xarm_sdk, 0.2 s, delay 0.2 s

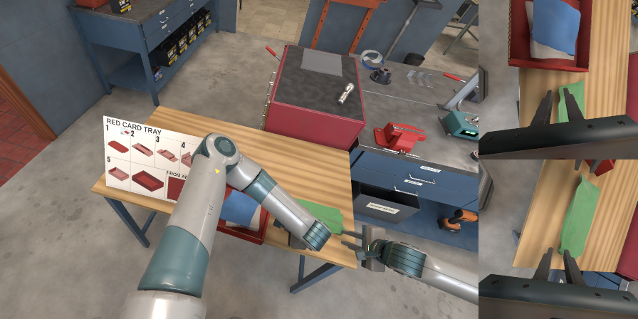R 581 -188 850, 48 21 -85, 84 18 51, 28. L 573 44 848, 48 17 -86, 84 18 51, 28. Base. Camera 167 178 1650, 62 12 -78, 29 -95 8
right.set_servo_cartesian([581.2, -187.8, 849.9, 149.0, -5.1, 105.5])
right.set_gripper_position(184)
left.set_servo_cartesian([573.2, 44.2, 848.4, 149.4, -3.3, 104.0])
left.set_gripper_position(188)
base.move(0.0, 0.0, 0.0)

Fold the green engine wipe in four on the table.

right.set_servo_cartesian([607.9, -169.8, 866.4, 158.8, 0.5, 115.9])
right.set_gripper_position(211)
left.set_servo_cartesian([575.4, 27.3, 861.6, 152.2, 6.1, 114.2])
left.set_gripper_position(233)
base.move(-0.1, 0.0, 0.0)
